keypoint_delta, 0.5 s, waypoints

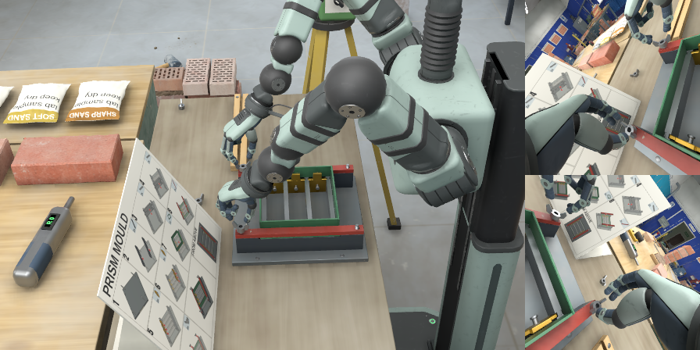R -94 955 1261, 1 100 0, -94 1 -35, 23, tips 13 22 105, 20 57 105, 5 57 106, -8 34 55. L -94 952 1055, 0 100 1, 90 0 -43, 22, tips 12 -22 104, 20 -57 106, 6 -57 105, -9 -34 55. Base. Camera 1065, -3 63 78, 100 5 0

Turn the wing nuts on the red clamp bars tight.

R500498501466500532528500469t500500500i500500500m500500500r500500500 L501501502492500541506501463t500500500i500500500m500501500r501500500
